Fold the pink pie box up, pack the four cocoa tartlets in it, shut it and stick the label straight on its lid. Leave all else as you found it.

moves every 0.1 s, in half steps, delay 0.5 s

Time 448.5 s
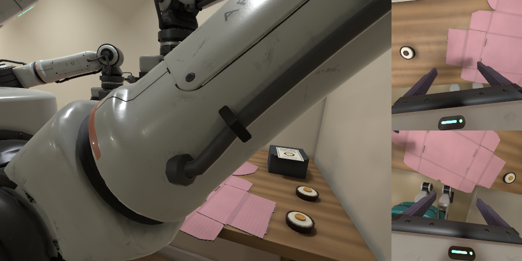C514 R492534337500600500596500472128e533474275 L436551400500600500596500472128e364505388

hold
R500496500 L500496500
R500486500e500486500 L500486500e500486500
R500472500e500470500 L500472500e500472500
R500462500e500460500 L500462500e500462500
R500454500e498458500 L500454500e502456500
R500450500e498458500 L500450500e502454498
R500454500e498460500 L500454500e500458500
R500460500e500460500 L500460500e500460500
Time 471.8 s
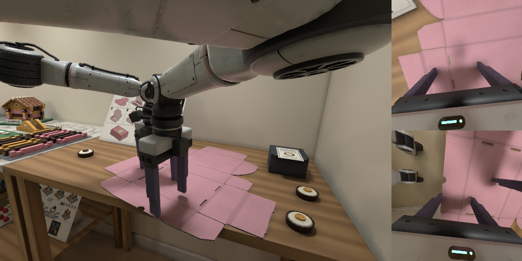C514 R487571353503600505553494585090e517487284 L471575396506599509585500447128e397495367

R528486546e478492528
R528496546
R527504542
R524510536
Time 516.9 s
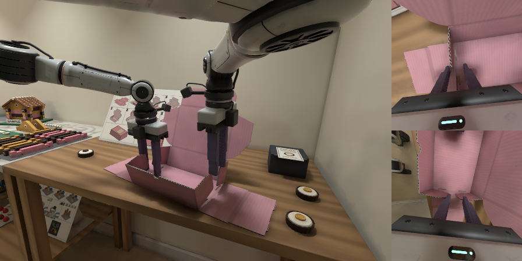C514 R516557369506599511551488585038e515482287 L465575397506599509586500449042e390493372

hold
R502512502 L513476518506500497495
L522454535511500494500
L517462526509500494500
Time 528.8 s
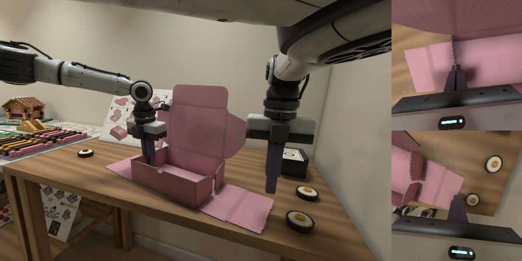C514 R547561349502600501593498463000e521486278 L464575399506599509586500448002e390494372

hold
R500510502e500494498
R495540497500502500500
R492568491500504500500
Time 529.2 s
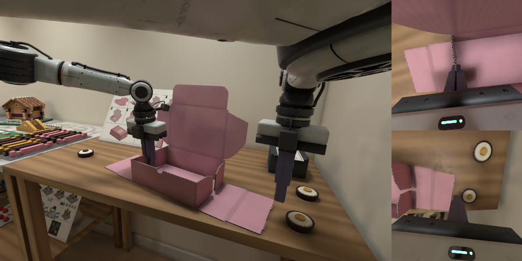C514 R550563347500600500586500448000e521487279 L464575399506599509586500448002e389494372

R495564493
R494540503
R490518512
R484506515
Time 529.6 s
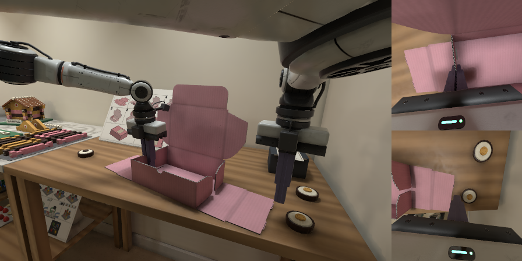C514 R550565347500600501586500448000e521487278 L464575399506599509586499448002e390494372

R488500510
R491496508
R491488510 L496530503
R491482510
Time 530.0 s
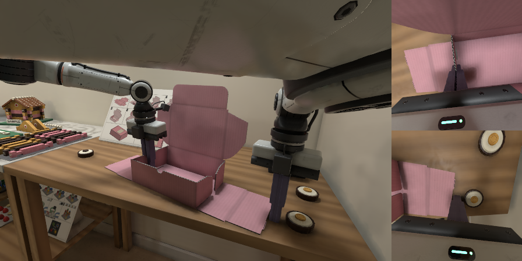C514 R548576346500600501585500447000e521492278 L464575399506599509586499448002e390494372

R488474512
R484468515
R477462518
R470460523e495474505
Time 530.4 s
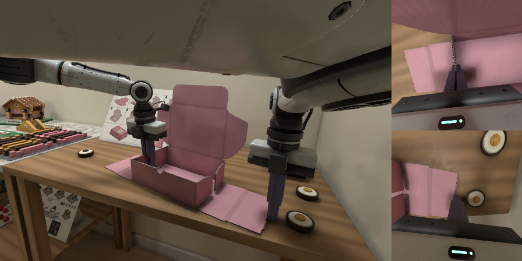C514 R547575346501600500584499446000e521492278 L464575399506599509585500448002e389494372

R460466529e492476512
R455474532e491484516
R449486535e489492518
R448502537e486494523
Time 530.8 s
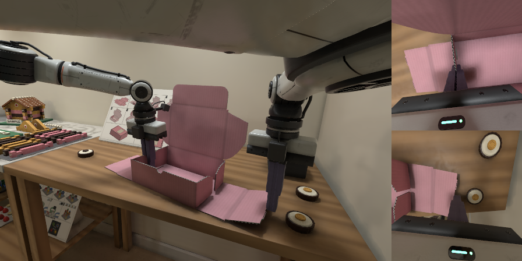C514 R546568347501600500585499447000e521489277 L464575399506599509586500448002e389494372

R449512535e486500523
R451516535
R455526532
R460536529
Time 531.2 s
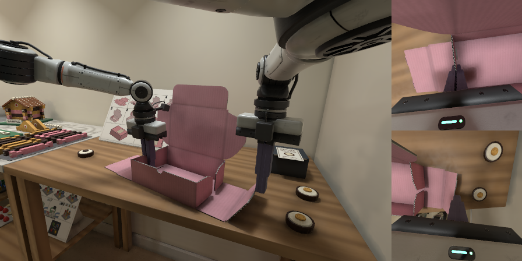C514 R537560352501600500585499447000e519484280 L464575399506599509586500448002e390494372

R469544521
R478546516
R490532510
R501506504500500502540
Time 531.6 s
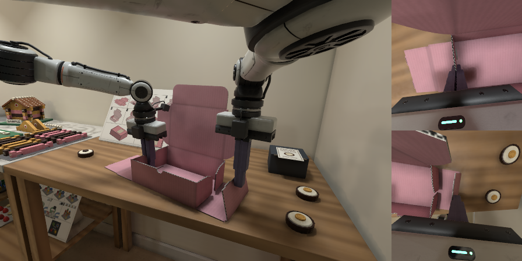C514 R527563359501600501585500447000e516485286 L464575399506599509586500448002e390494372

R513464496503500508540
R523428490506500513540e521464466
R522420488511500516540
R519434491511500518540
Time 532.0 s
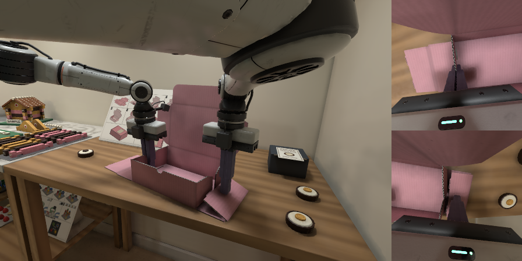C514 R521570362500600501585500447000e514488289 L464575399506599509586500448002e390494372

R513466496506500511540
R505492503501500504540
R501502504498500500540
R501504504498500500540
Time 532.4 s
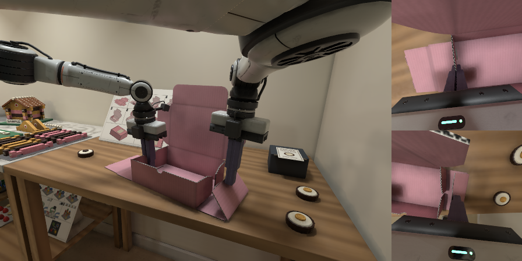C514 R525557360492599506584510447019e518483283 L464575399506599509586499448002e389494372

R502504502500500500529
hold
hold
R501534504498500500500
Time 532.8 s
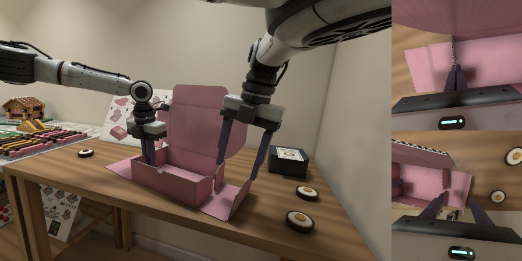C514 R526552359487599509584516448089e519482280 L464575399506599509586499448002e389494372

R497562507498500500490
R479554518497500496500
R464534526495500493476
R471554523492500489500
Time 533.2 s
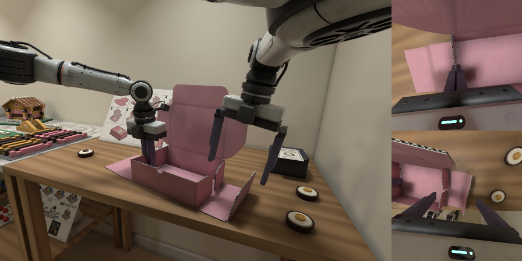C514 R526552359487599509584516448128e519482280 L464575399506599509586500448002e389494372

R488578512492500487496e478524528
R497564505e487520520
R497534507500500498500
R490516510
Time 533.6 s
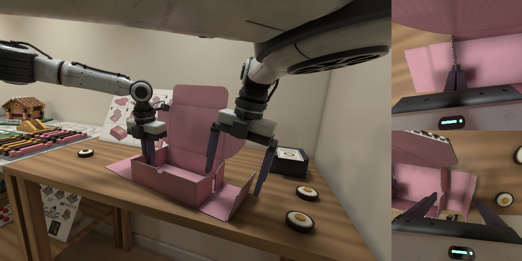C514 R523562361489599508584514447112e518486282 L464575399506599509586500448002e389494372

R482506513
R482498515
R482490513
R480480514
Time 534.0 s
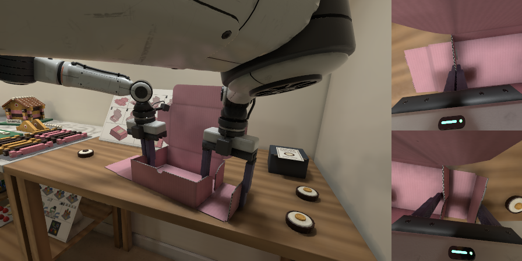C514 R520574363496600503585505447100e514491289 L464575399506599509586500448002e389494372

R480474516503498508500
R477468518506498511500
R473462519506500513500
R469462521506500511500
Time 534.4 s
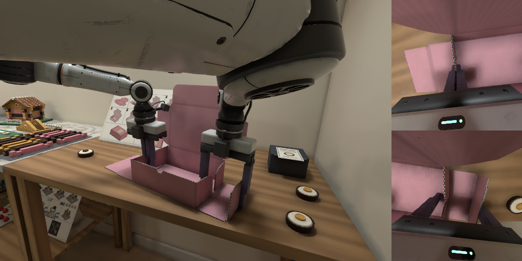C514 R520574364498600502584503446102e513491290 L464575399506599509586500448002e389494372

R471472519506498509500
R487504508
R506538497501500504500e505512495
R515560493498500500500
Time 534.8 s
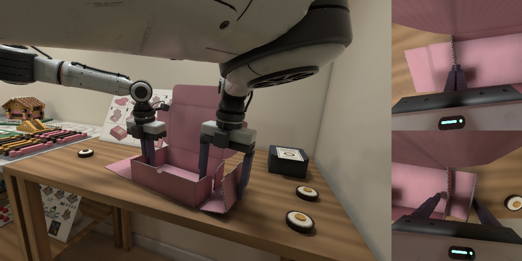C514 R518568365495600504584506447102e513489289 L464575399506599509586500448002e389494372

R511560494
R498530502506498509500
R488496510512500520500
R480468516517500530500
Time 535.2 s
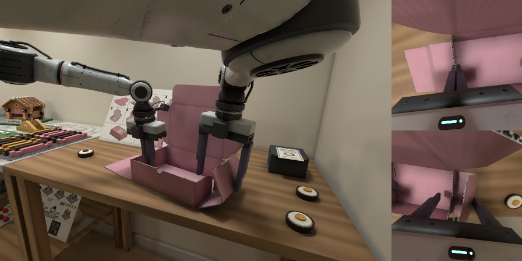C514 R518566365493600505584508446101e514488289 L464575399506599509586500448002e389494372

R475454519520500533495
R469448521522498535500
R464450524522498537490
R462454525522500537500
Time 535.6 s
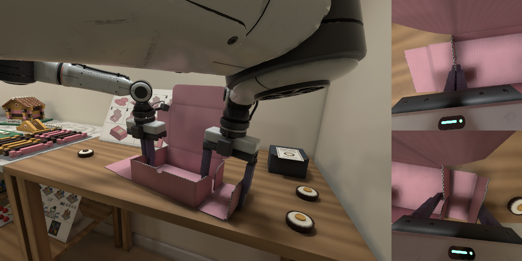C514 R519572364489599508584514447101e516492286 L464575399506599509586500448002e389494372

R468458524520500535500e509510480
R466462526520500531500
R466472526517500528488
R479484518512500520500
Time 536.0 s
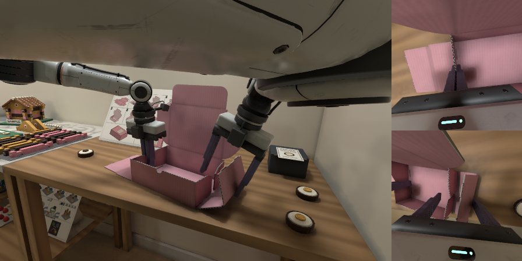C514 R517563366469593520579537450093e520492281 L463575400506599509586500448002e389494372

R495494509508500513488
R502506502
R500510502501498504488
R504512501
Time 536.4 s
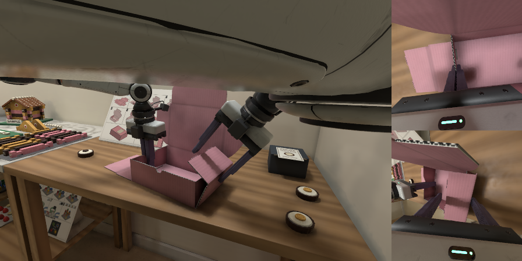C514 R508554371449579533567561458083e522495277 L463575400506599509586499448002e389494372

R500512502500500500500
R502514502497500494500
R504516499492500489500
hold
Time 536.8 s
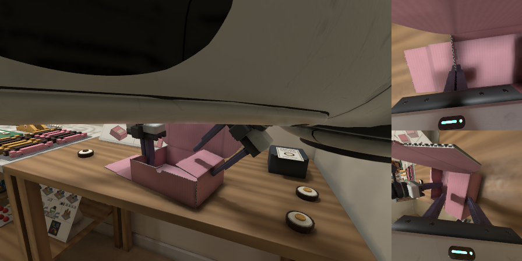C514 R508553371443573537562568461058e522498276 L463575400506599509585499448002e389494373

R502506502498500498500
hold
hold
R501506506495500493500
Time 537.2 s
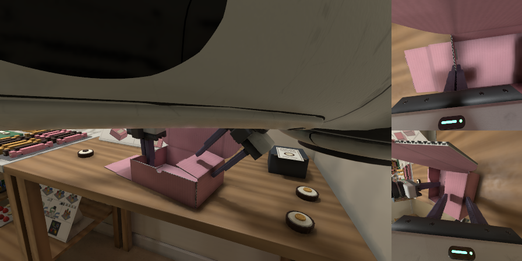C514 R508554371445576535564565460058e522498276 L463575400506599509586500448002e389494372

R497510509489500486500
R496508511489500484500
R497510509489500482500
R500512510490502475500
